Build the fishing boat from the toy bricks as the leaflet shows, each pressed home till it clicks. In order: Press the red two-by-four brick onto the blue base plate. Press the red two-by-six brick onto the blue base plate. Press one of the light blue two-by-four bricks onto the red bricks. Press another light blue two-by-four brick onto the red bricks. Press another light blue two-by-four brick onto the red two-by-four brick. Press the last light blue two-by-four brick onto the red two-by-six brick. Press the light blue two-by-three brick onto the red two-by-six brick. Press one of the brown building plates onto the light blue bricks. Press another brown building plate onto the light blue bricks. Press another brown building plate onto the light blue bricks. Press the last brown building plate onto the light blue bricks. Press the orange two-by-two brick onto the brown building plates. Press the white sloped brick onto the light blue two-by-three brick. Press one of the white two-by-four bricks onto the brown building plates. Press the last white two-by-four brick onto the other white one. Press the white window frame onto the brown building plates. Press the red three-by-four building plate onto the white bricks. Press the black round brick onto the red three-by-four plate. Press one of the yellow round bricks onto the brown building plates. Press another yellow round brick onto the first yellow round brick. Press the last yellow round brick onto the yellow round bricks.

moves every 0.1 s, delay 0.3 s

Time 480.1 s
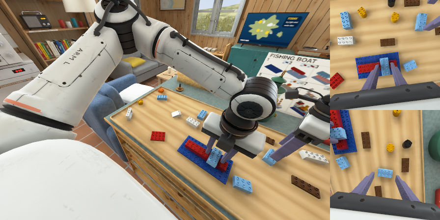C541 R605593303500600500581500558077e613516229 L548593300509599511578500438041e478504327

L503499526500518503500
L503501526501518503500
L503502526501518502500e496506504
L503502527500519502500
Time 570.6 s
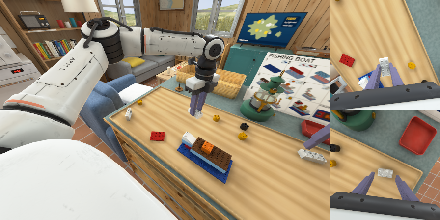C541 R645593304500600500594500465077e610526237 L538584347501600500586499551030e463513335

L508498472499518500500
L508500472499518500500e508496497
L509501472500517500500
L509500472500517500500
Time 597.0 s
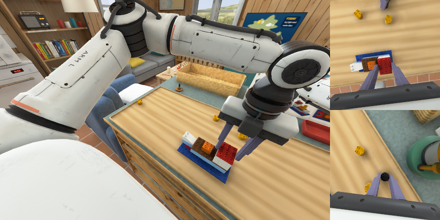C541 R599603341496598519598500521030e594533254 L552582297499600500579501438048e484506326

L496501539500516500500
L495503543500518500500
L494504544500519500500e487509509
R500499500 L495504544500519500500
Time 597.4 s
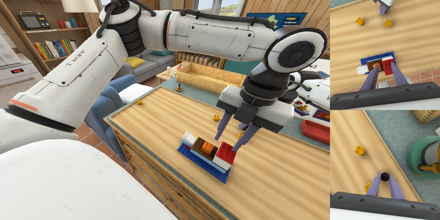C541 R599603341496598519598500521030e594533254 L551577304500600500571500429045e480507328

R500491500 L495504544501519500500
R498482499 L495504544501519500500
R491473491500496500500 L495504544501519500500
R483469483499491500500 L495504543501519500500
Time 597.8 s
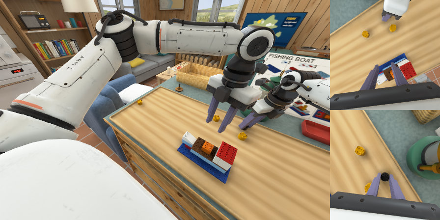C541 R599603341496598519598500521030e594532254 L549579324500600499548500412045e474512332

R476470475499488500500 L495504543501518500500
R469474469499486500500 L495503543500518500500e502504500
R466478466499484501500 L495504541500518500500
R465481465498484501500e512482479 L497503536501516499500
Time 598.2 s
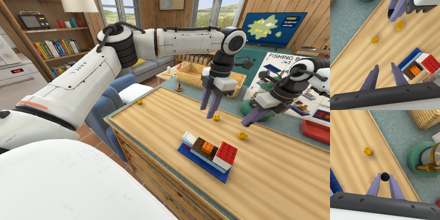C541 R596592338495598518596499528030e598526250 L546581343499600500520500402045e472517334

R464483464498485501500 L498503526501511500500
R464483464499485501500 L498501515501507500500
R464483464499484501500 L499500507
R464484465499484501500
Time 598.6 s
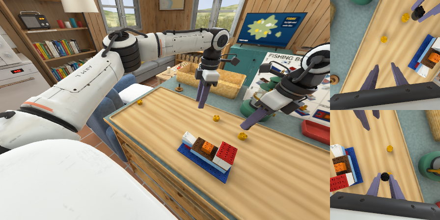C541 R581582323492598517587499549030e606517240 L544582361500600499494499400045e474520334

R464486466500485501500 L501500500501500500500
R467490467500486501500
R474498474499490501500
R483506483499494501500
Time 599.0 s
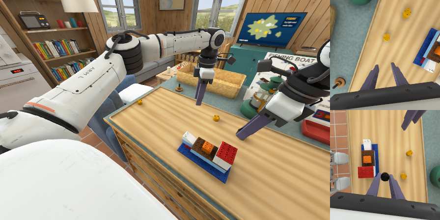C541 R566574308488598514574499567030e610512232 L544582365500600500488499401045e476520334

R492510492e501501499
R498509498
R499505500
hold
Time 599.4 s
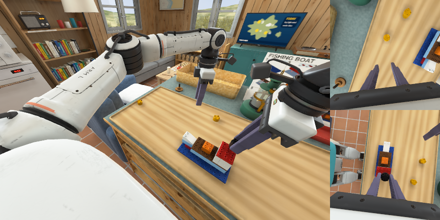C541 R554573296486598512563499578030e611510229 L544582365500600500488500401045e476520334

hold
hold
hold
hold
hold
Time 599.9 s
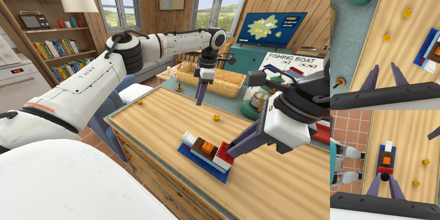C541 R554576296485598512562500578030e611511229 L544582365500600500488500401045e476520334

R500504500500498500500 L508503497500500499500
R500508501 L519507494500500498500
R500507501500499500500 L532513489500500497500
R500504500 L541516485500500496500
R500502499 L543516484499500496500
L539514486499500496500
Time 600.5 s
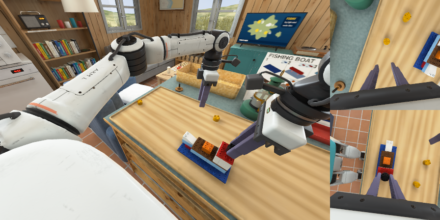C541 R554578296485598511561500579030e611512229 L550584363502600500488500401045e479521333

R501501499 L528511490500500497500
R502501500 L517507494501500498500
R501501500 L508503497
R500502500
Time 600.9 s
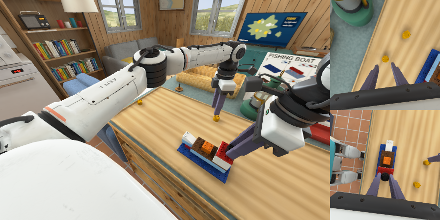C541 R554578296485598512560500580030e611512229 L567591357507600499488499401045e493527327

R499508500
R499513500
R500512500
hold
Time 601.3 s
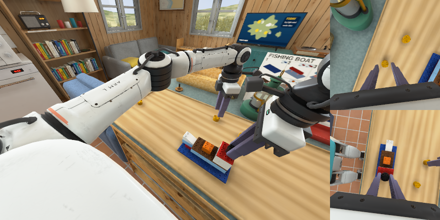C541 R554579296485598512561500580030e612512229 L570592356508600499488500401045e496528325

R500507500
R499502500 L501501501
R499501500
hold
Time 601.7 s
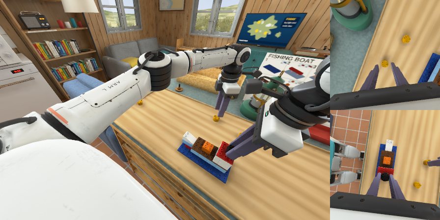C541 R554579296485598512561499580030e612513230 L570592356508600500488501401045e496528326

hold
R500501500500499500512
hold
R500501500499500500500
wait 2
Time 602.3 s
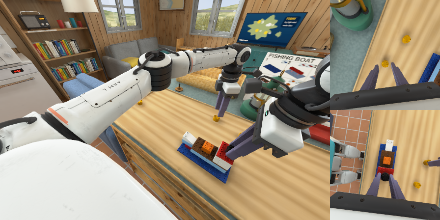C541 R554579296485598512560500580030e612513229 L570592356508600499488500401045e496528325

hold
R500495500 L500504500
R500488500 L501511501500499501500
R504482502500500499504 L501518501500498502500e509507495
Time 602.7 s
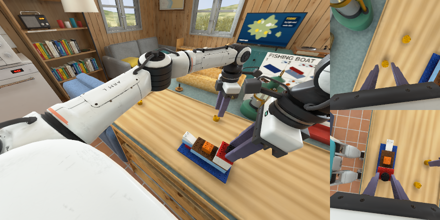C541 R554579296485598511560500580042e612513230 L570592356508600499488500401045e496528325

R513480504500499499500 L500521500500498502500e508506496
R525485507499497498500 L500519500500499502500e505509496
R538494510498496497500 L500514500e503509498
R545504512498496496500 L500508500500500500470e500503500
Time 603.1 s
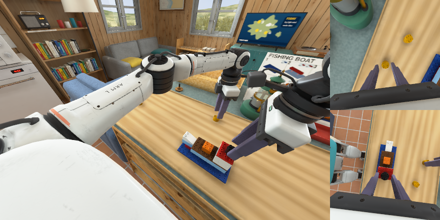C541 R555575296485598511560500580046e611511229 L571597356507600499489500401045e498530324

R548510513498495496500 L500504501
R548512513498495495500
R547512513498495495500
R547513513498495495500
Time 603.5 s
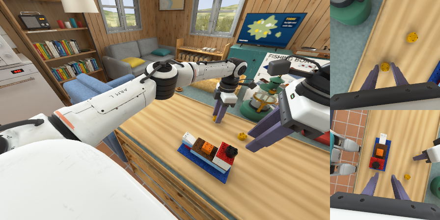C541 R570572300489599508556499583046e612512228 L570604356505600499490500400045e500534323

R548514513498495495500
R545513513498496496500e495505511
R540511511498496496500
R531508509499497496500
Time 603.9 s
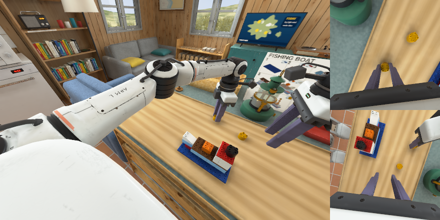C541 R591577306494600504549499587046e612516230 L571603356505600499490500400030e500533323

R520506506499498497500
R511503504
hold
hold
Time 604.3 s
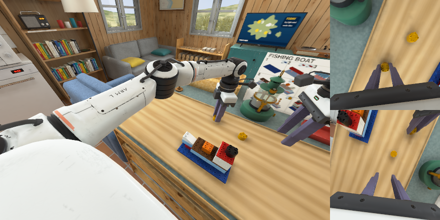C541 R608582311499600500543500590046e610519235 L571604356505600499490500400030e500533323

hold
L499493499
L497486496500501500500
L489480487500505500500
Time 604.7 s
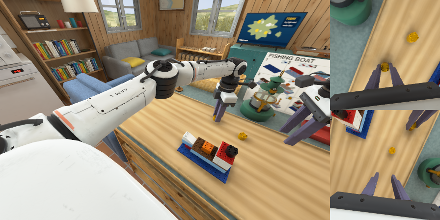C541 R611583312500600500543500590046e609520237 L571604356505600499490500400030e500533323

L481477477500509500500
L474477470500512500500
L472479466499513501500
L471481464498513501500e468484511
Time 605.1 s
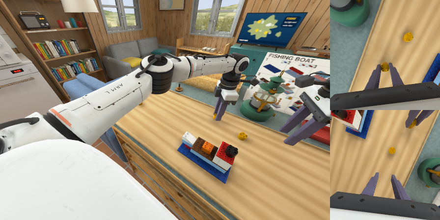C541 R611583312500600500543500590046e609519237 L568598353505600500487500401030e495529326

L470482463498513501500e470485508
L469482463499514501500e472487506
L470482464499514501500e475488504
L470484463499513501500
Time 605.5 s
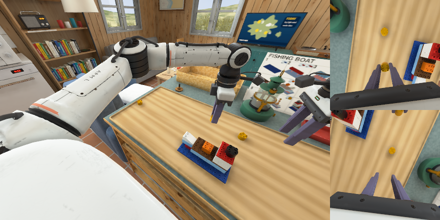C541 R611583312500600500543500590046e609520237 L557589339506600499469501405030e478522334

L470488464499513501500
L473496468499512501500
L478504473499509501500
L487512483499505501500
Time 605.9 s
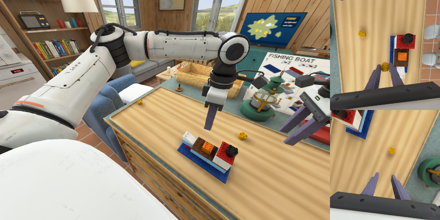C541 R611583312500600500543500590046e609520237 L544581323505600499450501413030e466516336

L494517493
L498516498e500504501
L500510499
L500504500
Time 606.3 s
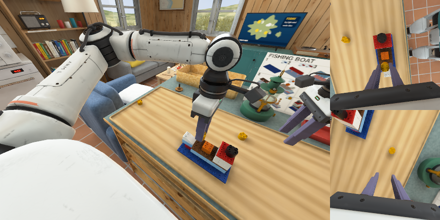C541 R611583312500600500543500590046e609520237 L535582312505600498439501421030e460517337

hold
hold
hold
hold
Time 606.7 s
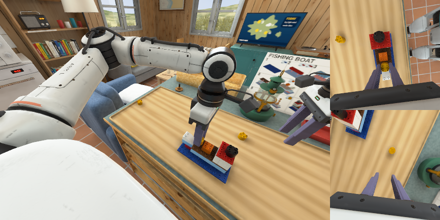C541 R611583312500600500543500590046e609519237 L534587311504600497439500421030e460518337

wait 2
R494503505 L503504499
R485507511 L504508498
R474512519 L503508498
R467516525 L502505499
R466516526 L500502501
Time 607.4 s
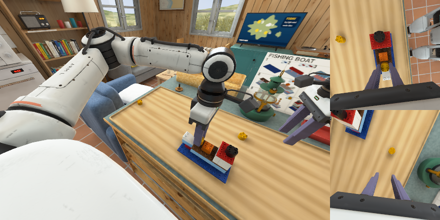C541 R610583313500600500543500590046e609520238 L535588311504600497439500421030e461518337

R470515523
R478510516 L499501501
R486506510 L499501499500500500500
R494503505
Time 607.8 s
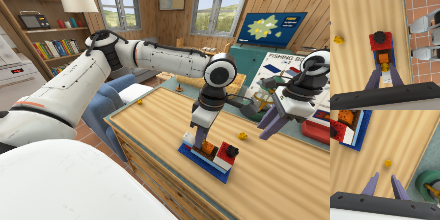C541 R597590322500600500543500590046e601523247 L535590311504600497439500421030e462520337

L500502500
L500507500
L500513500
L500513500
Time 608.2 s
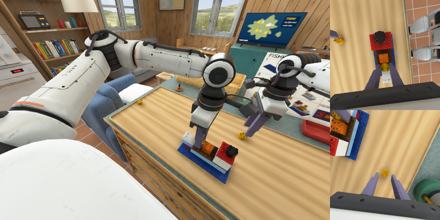C541 R590593327500600500543500590046e595525252 L535590310504600497439500421030e461520337

L500510500
L500506500
L500502500
L500501500
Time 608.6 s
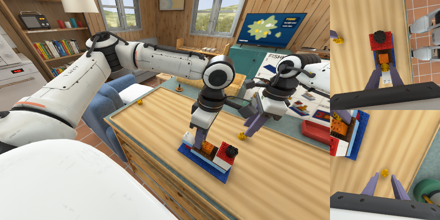C541 R590593327500600500543500590046e596525253 L536591311504600497439500421030e462520338

hold
hold
hold
L500501500500500500512
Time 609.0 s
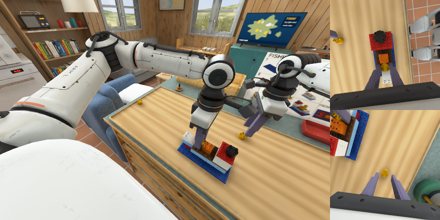C541 R590593327500600500543500590046e596525252 L535591311504600497439500421030e461520338

hold
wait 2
R500501500 L500498500
R499507500 L500491500
R499515500500499500500 L499484502500500500504
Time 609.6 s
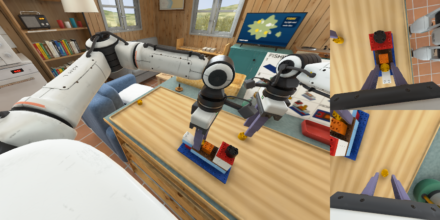C541 R590593327500600500543500590046e596525252 L535591311504600497439500421042e461520338

R500521500 L493481509
R500522499 L484482517e480492500
R500517500 L475488527e470497501
R500511500500500500469 L469495534500500501500e464502501
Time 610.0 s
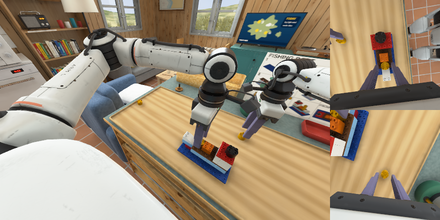C541 R590597327500600500542500591046e596527252 L535586311504600497439500421046e461519337

L466502538
R500501500 L466505538501501501500
L466506537
L467506537501500501500
